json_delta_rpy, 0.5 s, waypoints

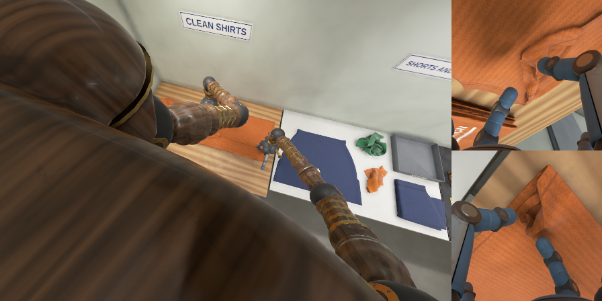R 568 27 849, 0 0 -100, -37 93 0, 45, tips 0 -32 179, 146 0 158, 0 32 179, -145 0 158. L 502 517 921, -27 -11 -96, 37 -93 0, 46, tips 0 33 179, 144 0 159, 0 -33 179, -146 0 158. Base. Head 38 70. Camera 81 35 1937, 26 20 -94, 61 -79 0

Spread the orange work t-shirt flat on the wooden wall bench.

{"right": {"position": {"x": 0.1, "y": 0.0, "z": 0.0}, "index": {"index_x": -0.1, "index_y": 0.0, "index_z": -0.2}, "middle": {"middle_x": 0.0, "middle_y": -0.1, "middle_z": 0.0}, "ring": {"ring_x": -0.3, "ring_y": 0.0, "ring_z": -0.3}}, "left": {"position": {"x": 10.3, "y": 4.9, "z": 8.6}, "rotation": {"roll": 2.5, "pitch": -6.3, "yaw": -0.5}, "thumb": {"thumb_x": 0.0, "thumb_y": -0.2, "thumb_z": -0.1}, "index": {"index_x": 2.4, "index_y": 0.0, "index_z": -2.0}, "middle": {"middle_x": 0.0, "middle_y": -0.2, "middle_z": 0.0}, "ring": {"ring_x": 0.0, "ring_y": 0.0, "ring_z": 0.1}}}
